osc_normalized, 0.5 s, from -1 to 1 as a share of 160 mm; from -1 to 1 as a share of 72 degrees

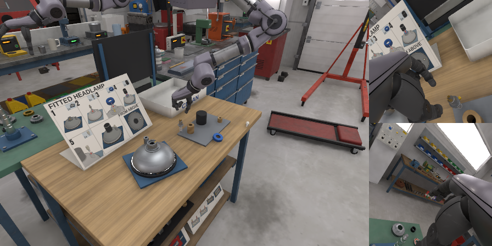R 806 67 441, 43 0 -90, 90 0 43, 96, tips 15 -12 123, 26 105 124, 5 106 125, -16 106 122, -40 102 103. L 195 323 147, 2 -3 -100, -70 72 -4, 20, tips 15 -22 124, 23 -71 126, 5 -43 74, -11 -40 66, -27 -37 60. Base. Camera 544 1156 649, -34 -77 -54, -91 40 -1

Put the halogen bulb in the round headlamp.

[0.000, 0.000, 0.000, 0.000, 0.000, 0.000, -1.00, 0.000, 0.000, 0.000, 0.000, 0.000, 0.000, 0.000, 0.000, 0.000, 0.000, 0.000, 0.000, 0.000, 0.000, 0.000, 0.014, -0.066, -0.311, -0.001, 0.000, -0.011, 0.59, 0.000, 0.000, 0.000, 0.000, 0.000, 0.000, 0.000, 0.000, 0.000, 0.000, 0.000, 0.000, 0.000, 0.000, 0.000, 0.000, 0.000, 0.000]
